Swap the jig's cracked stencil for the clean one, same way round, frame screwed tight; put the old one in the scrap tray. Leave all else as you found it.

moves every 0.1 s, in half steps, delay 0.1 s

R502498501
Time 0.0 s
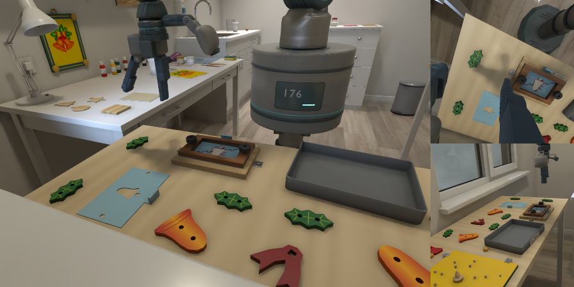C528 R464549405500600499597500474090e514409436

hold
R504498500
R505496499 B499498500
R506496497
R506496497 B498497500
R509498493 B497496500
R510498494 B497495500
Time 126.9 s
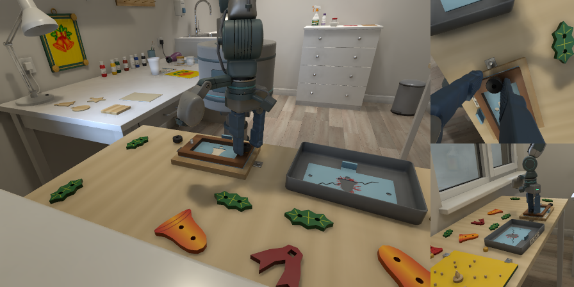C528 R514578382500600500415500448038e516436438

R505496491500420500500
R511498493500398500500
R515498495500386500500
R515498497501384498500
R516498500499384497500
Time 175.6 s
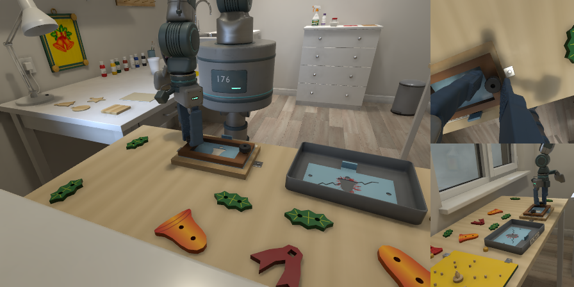C528 R480578402500600500446500584038e493430446

hold
R502498501
hold
R502498501499504502500
R503498502499524502500
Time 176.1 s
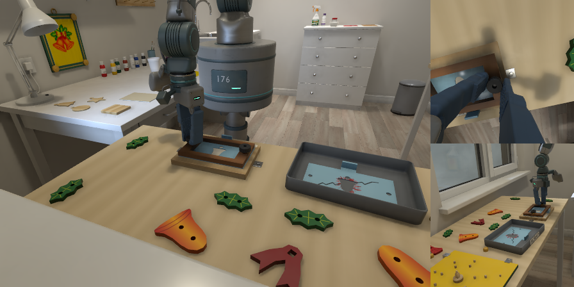C528 R480578401500600500441500581028e494430446

R507498504500550500500
R511498504500582500500
R514498504500606500500
R516498500500618500500
R515498497498620499500
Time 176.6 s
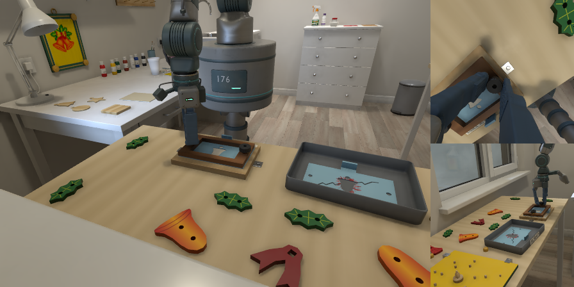C528 R482578402500600500493500600028e495429446

R515498495498620499500
R514498492497620501500
R511498490497620501500
R507498488497620501500
R505498487497618501500
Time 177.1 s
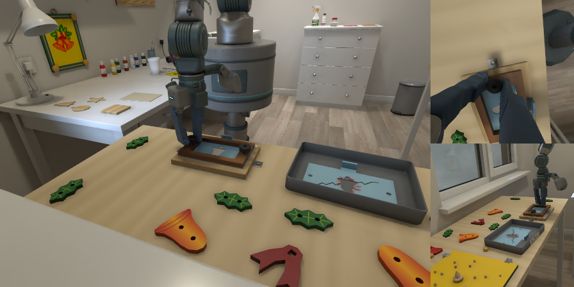C528 R485578400500600501585500552028e497430445

R502498485499618502500
R499498486499620502500
R496498486498616503500
R494498490498596503500
R495498493498572503500
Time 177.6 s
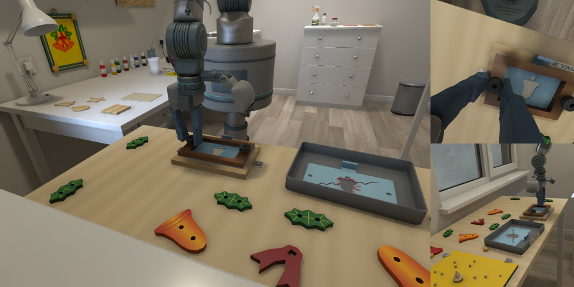C528 R485578397501600501587500450028e497431444

R496498495499554502500
R497498498499544502500
R497498498499540502500
R497498498499538502500
R497498498499540502500
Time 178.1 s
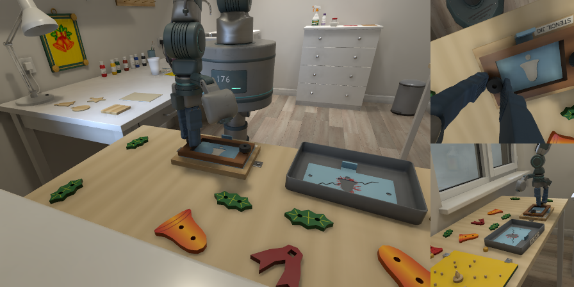C528 R484578395501600500550500414028e497432444

R497498498499540502500
R496498500500540500500
R496498500500538500500
R496498500499538502500
R496498500501540503500
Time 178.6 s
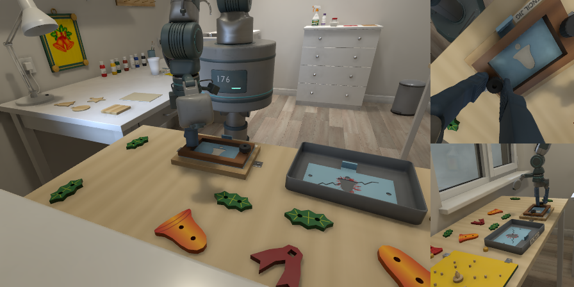C528 R483578395501600500517500401028e496432444

R496498500500542500500
R496498500500540500500
R502498501500488500500
hold
hold
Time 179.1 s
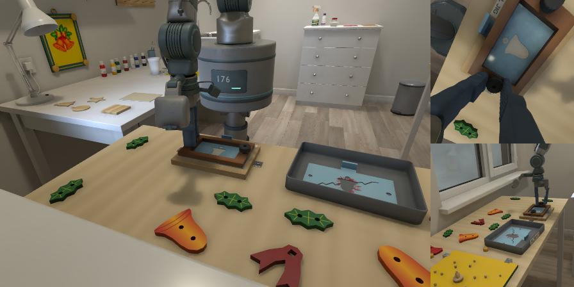C528 R482578395501600500494500400029e495432444

hold
hold
R502498501500500500511
hold
hold
hold
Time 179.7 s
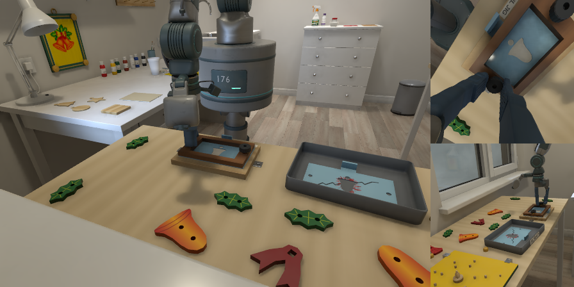C528 R482578395500600500501500400032e496432444

R501492503
R500480500
R500458500500500500507
R501430503
R502408508500500500532
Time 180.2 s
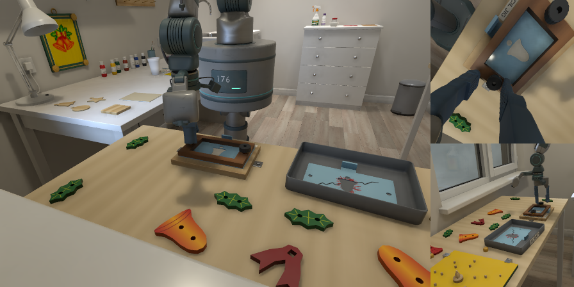C528 R482574394500600500501500400046e496430445

R505398515
R506408517500500500530
R504434516
R503462511
hold
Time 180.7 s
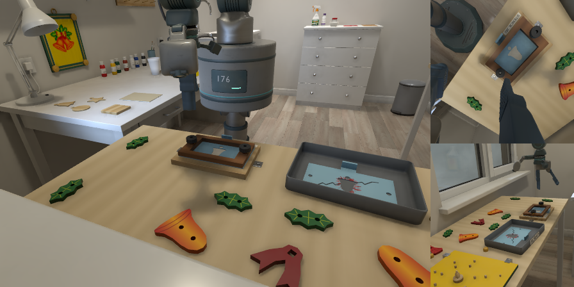C528 R483552398500600499501499400090e499414457

hold
R501498503
hold
hold
hold
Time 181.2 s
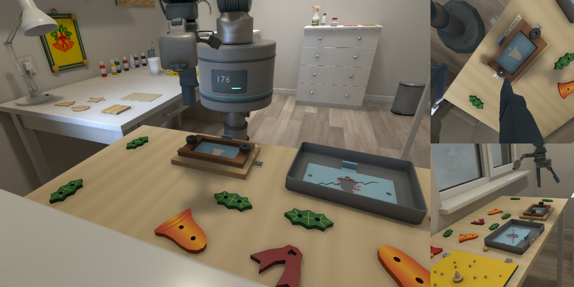C528 R483551398500600500501500400090e500413458

hold
hold
hold
hold
hold
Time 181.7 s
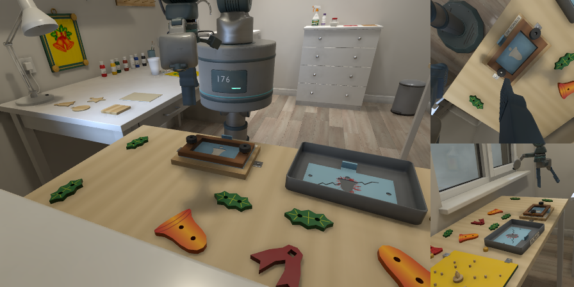C528 R483551398500600500501500400090e500413458

hold
hold
hold
hold
hold
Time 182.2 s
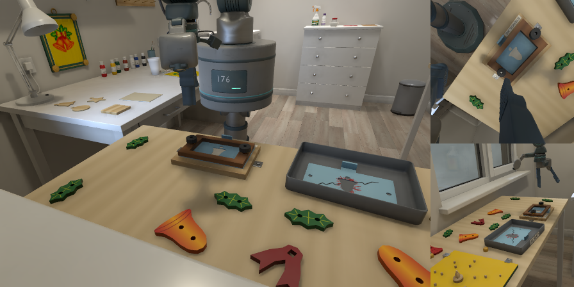C528 R483551398500600500501500400090e500413458

done
